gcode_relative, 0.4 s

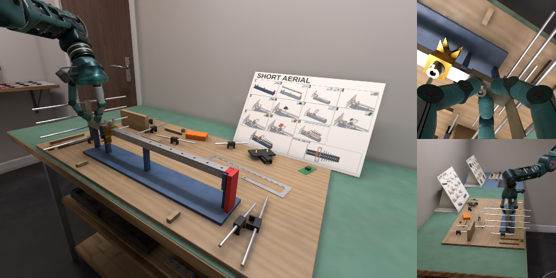R 509 238 134, 0 1 -100, 0 100 1, 15, tips 0 -16 152, 13 7 152, -14 8 152. Base. Camera 210 -362 315, 78 50 -38, 56 -83 5

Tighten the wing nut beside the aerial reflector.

G91 G1 X-1.7 Y-3.0 Z-0.5 A3.7 B-2.1 C25.7 S11.9
M100 (thumb) 0.0 1.1 0.2
M100 (middle) 0.0 -1.0 0.3
